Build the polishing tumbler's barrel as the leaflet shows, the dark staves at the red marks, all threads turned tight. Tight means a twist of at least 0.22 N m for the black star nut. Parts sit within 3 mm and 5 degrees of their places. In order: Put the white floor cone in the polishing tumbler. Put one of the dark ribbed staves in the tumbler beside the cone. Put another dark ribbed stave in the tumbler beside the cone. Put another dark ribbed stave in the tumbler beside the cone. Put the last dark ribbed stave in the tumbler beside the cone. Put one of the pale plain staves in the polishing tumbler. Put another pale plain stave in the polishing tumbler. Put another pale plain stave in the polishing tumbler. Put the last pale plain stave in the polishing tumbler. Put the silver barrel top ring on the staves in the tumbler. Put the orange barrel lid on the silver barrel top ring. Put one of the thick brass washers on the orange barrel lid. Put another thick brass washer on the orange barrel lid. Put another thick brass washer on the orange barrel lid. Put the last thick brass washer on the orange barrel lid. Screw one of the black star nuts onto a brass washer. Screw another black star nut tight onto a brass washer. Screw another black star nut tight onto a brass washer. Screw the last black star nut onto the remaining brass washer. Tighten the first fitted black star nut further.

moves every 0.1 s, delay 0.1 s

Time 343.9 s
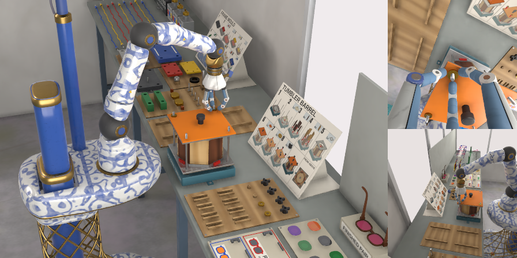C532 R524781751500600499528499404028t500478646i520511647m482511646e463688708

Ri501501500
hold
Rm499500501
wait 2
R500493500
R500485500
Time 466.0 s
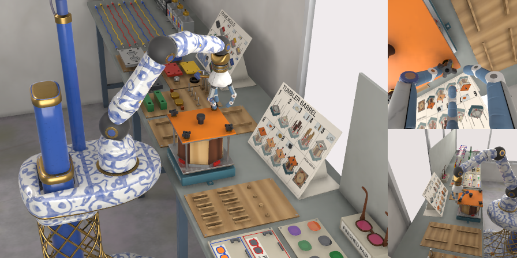C532 R529779753501600500564499577048t500469646i528517646m472516647e480694692

R489500512500499500500
R494500516500498500500
R501500516
R506500515500499500500t500502500
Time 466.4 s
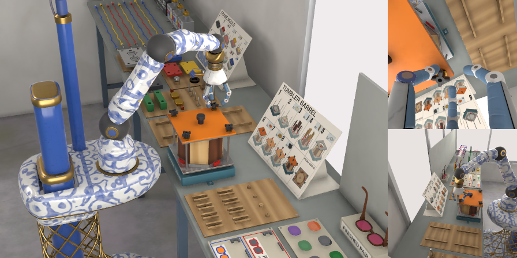C532 R525779758501600500562500578053t500463647i528517646m472516647e478694694

R511500512
R515500507500499500500t500505500
R516500500t500507499
R517501493500498500500t500508499
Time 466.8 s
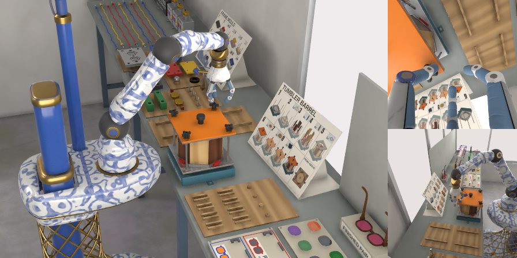C532 R529779763500600499561500579053t500462648i528517646m472516647e483697698

R513501487t500505499e506503491
R508500484501498499500
R501500482
R494500483500498500500t500497501
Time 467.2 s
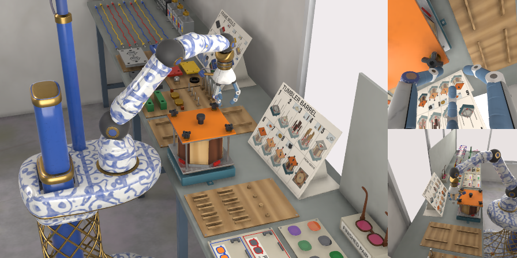C532 R534779758501600500559499581046t500472646i528517646m472516647e486699695

R489500487t500495501
R485501492500499500500t500494501
R483500499500498500500t500494501
R484499505t500495501
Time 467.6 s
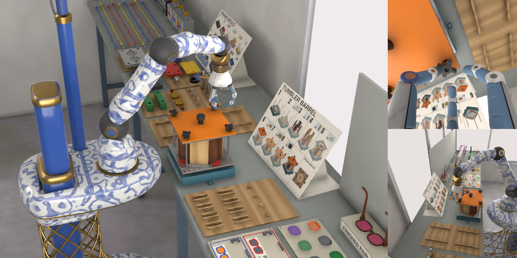C532 R529779754501600500557499582048t500469646i528517646m472516647e481695692

R487500510500499500500t500496501
R492500515500499500500
R498500517500499501500
R504500516500499501500
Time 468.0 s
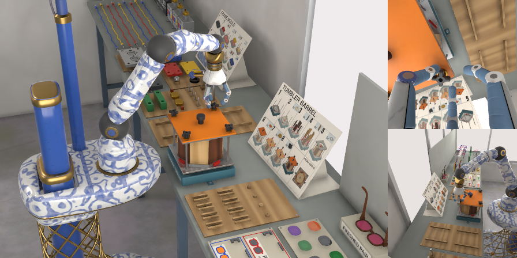C532 R524779758501600500555500583052t500463647i528517646m472516647e479694693

R509501512500499500500t500503499
R514500509500499499500t500504499
R516500503500498500500t500506499
R517501496t500507498
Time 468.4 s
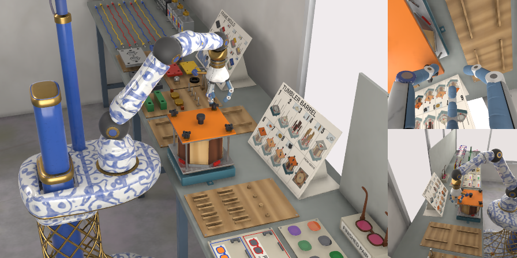C532 R528779764500600500554500584053t500462647i528517646m472516647e484697697

R515501488500499499500t500505499
R510500484500498499500
R503500483
R497500483500498500500t500497501
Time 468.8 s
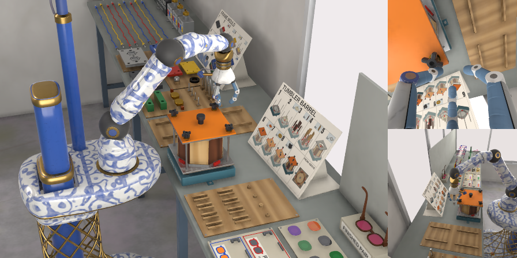C532 R533779758501600500552500585046t500472645i528517646m472516647e485698695

R491500486t500495501
R486500490500499500500
R483500497500498500500t500494501e490493494
R483500503t500495501
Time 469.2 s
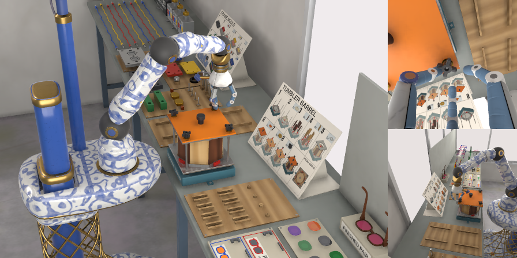C532 R529779754501600500550500586048t500470646i528517646m472516647e481695692

R486500508500499500500t500495501
R489500513t500497501
R494500509500499501500
Rt500501500
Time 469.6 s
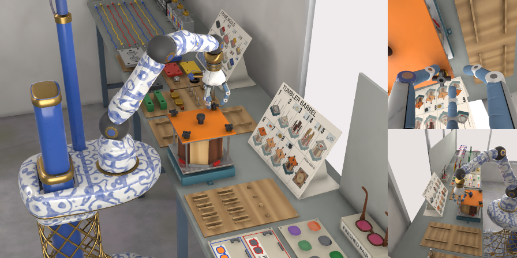C532 R523779757501600500548500587052t500463647i528517646m472516647e479694692

Rt500503500
hold
R500500501t500504500
Rt500505499
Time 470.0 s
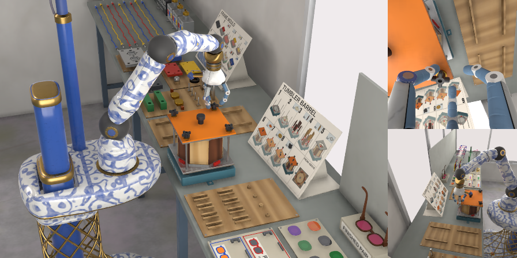C532 R523779758500600500548500588052t500463648i528517646m472516647e479694693

Rt500505499
Rt500505499
Rt500505499
R502500506
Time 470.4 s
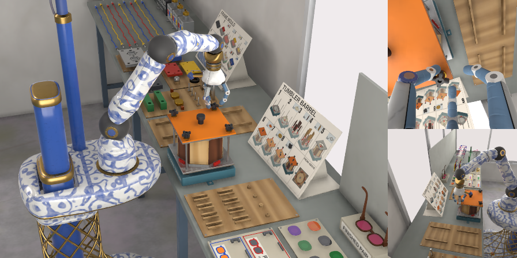C532 R523779758500600500548500588051t500466647i528517646m472516647e479694693

R504500513500499499500
R508500514t500505498
R511500511500499500500
R515500506500498500500
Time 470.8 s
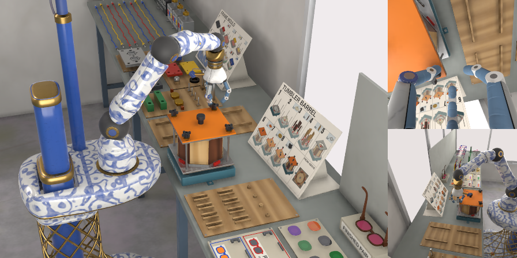C532 R525779762501600500547500588050t500467647i528517646m472516647e482696695

R517500500
R515500493501499500500
R511500488500498500500
R505500484500498500500t500498501
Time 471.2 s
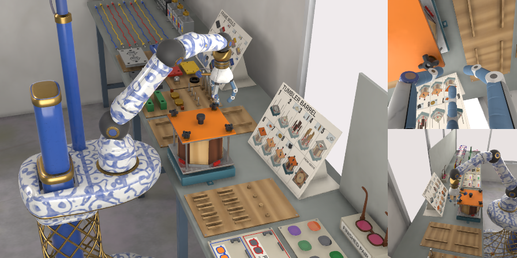C532 R532779762500600500545500589046t500472645i528517646m472516647e486699697

R500501483500498500500t500496501
R493501485t500495502
R488500488500499500500t500494502
R486500493500499500500t500493502
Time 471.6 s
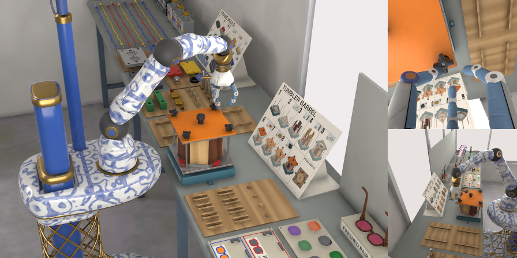C532 R531780755500600500543500590047t500471646i528517646m472516647e484697693

R487500498500499500500t500498501i499499500m502499500
R491500499500499500500t500504500i496498500m504497500
R496499499m504497500
R499499498t500505500i496498500m504497500e501501496
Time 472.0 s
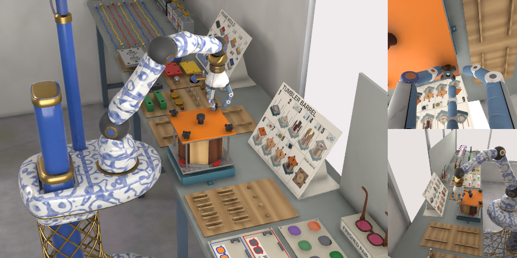C532 R527780754501600500542500591044t500471647i527515646m474515647e480694691

R499499498t500505500i496498500m505498500
R499499498t500505500i496498500m505498500
R499500498t500506500i496498500m505498500
R500500497t500506500i496497500m504497500
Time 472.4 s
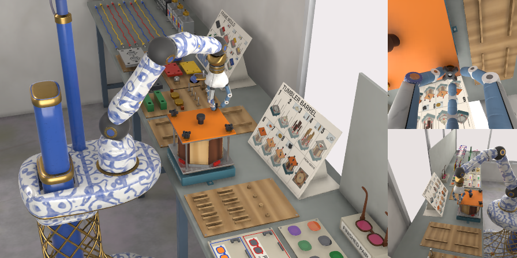C532 R526780753501600500542500591034t500475647i522513646m479512647e480694690

Rt500506499i496497500m504497500
R500500499t500507499i496497500m504497500
R500500498500501500500t500506500i496497500m505497500
R500499498500515500500t500501500i496497500m505497500
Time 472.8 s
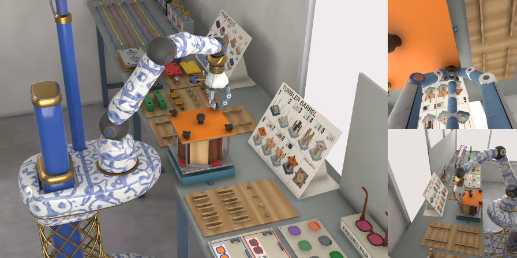C532 R526780752500600500542500591022t500482647i518511647m485509647e479694689

R500500497500533500500i495496500m505497500
R499500498500542500500i495496500m505497500
R498500497500543500500i499500499m505497499
R497500497500543500500i500500499m505497500
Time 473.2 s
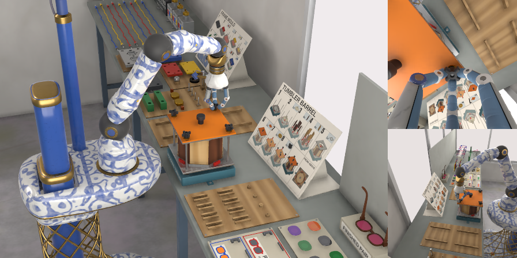C532 R526780751500600500580500560016t500481647i515509648m489506647e476692691

R497500498500543500500m505497500
R497500499501544500500t500503499i495497498m503499499e493497504
R497500499501544500500t500511495i484491492m512493491
R496499500500543500500t500519490i474486484m521487482
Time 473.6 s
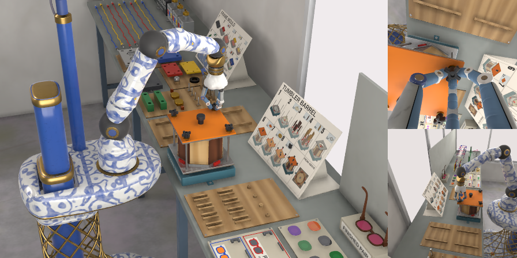C532 R525780749500600500599500489013t500483647i517509647m495505646e471690694

R496499501500543500500t500522487i470484479m524485479
R496499501500543500500t500521488m521485481
R497499501500544500500
R497498502500544500500t500519489m520485482
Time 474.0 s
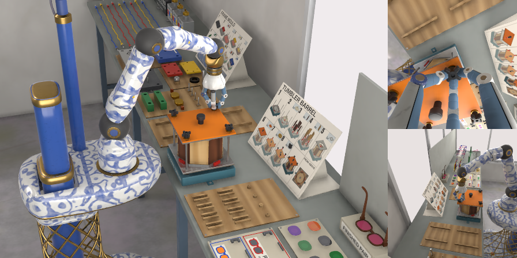C532 R524780749500600500577500437010t500485645i517508647m497504644e469689696

R497498502500543500500
R498499502501529500500
R500498502500512500500i468487479m518485483
Rm516484484
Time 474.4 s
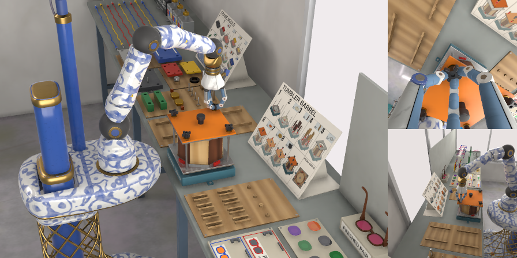C532 R522780750501600500537500407011t500485645i519506647m499505644e466688698

hold
R501498501501501500500
R501498502501511500500i466488479
R500498502500523500500
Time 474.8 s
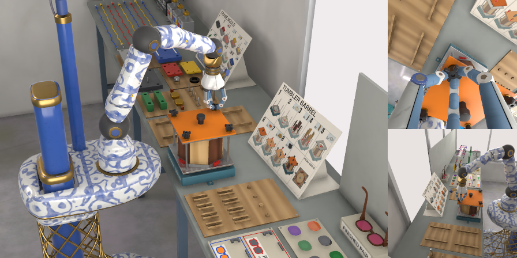C532 R522780750501600500534500406010t500485645i519506647m499505644e466688699

R500498503500528500500e501500501
R500498503500529500500t501519490i465489478m515483485
R501498502501520500500
R501498501501509500500
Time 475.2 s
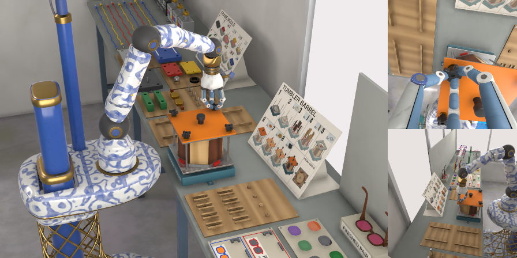C532 R522780751501600499497500400011t500486645i520506647m500506644e466688699

Rt501518490i463490478m513482486
hold
Rt501516491i467492481m512484488
Rt500507497i486496494m505493496
Rt500499500i500500501m499500500
Rt500499500i501500500m499500500
R503499500t500498500i500501500m498500500
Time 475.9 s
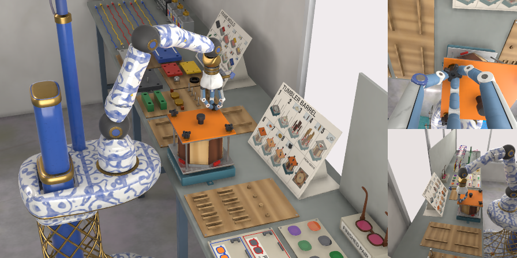C532 R521780751501600500493500400013t500485646i522506648m500507644e465688699

Rt500496500i500501499m498500499
Rt500493501i502503499m494501500
Rt500484502i506508499m480507502
R503499501500500500500t500476502i511512498m470512501
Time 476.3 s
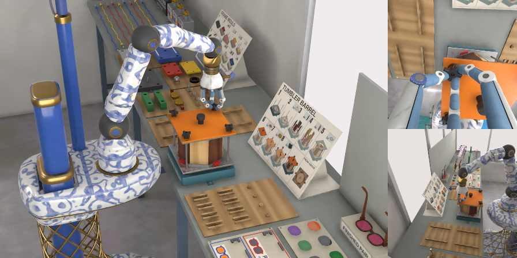C532 R522780751501600500492500400015t500486644i523507647m498508644e465688699

Rt500473501i508510499m475509501
Rt500477501i503504500m488504501
R500500499t500497500i498500500
Rt500508501
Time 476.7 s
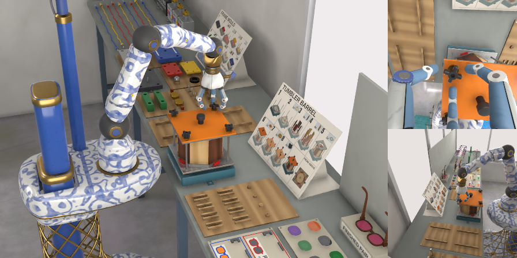C532 R522780751500600500492500400059t500458646i532518646m471517645e466688699

R500500500t500511500
Rt500507500i498500500
Rt500503500
hold
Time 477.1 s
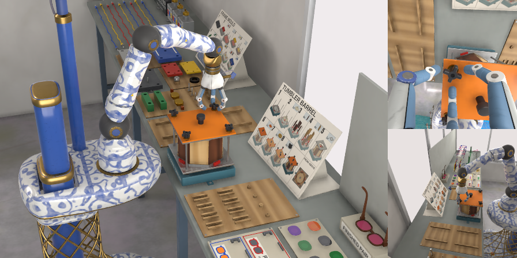C532 R522780751501600500492500400052t500466646i529517646m471517646e466688699

hold
R500494500
R500486500500499500500
R497477499500494500500
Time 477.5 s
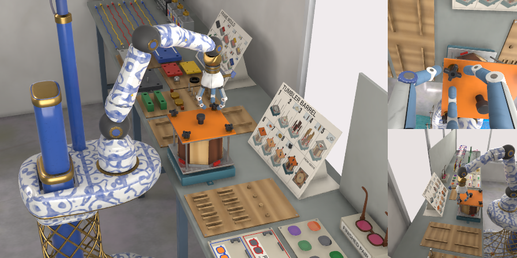C532 R522778751500600500492500400050t500467646i528517646m471517646e465688699

R494472498500486500500
R490477496500473500500
R485486495499461500500
R483493495499456500500
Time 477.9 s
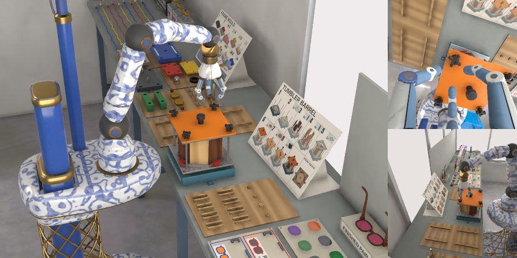C532 R519768749501600500524500403050t500467646i528517646m471517646e460686697

R482497495500455501500
R483499495500454501500
R483500495499454500500
R483500494499454500500
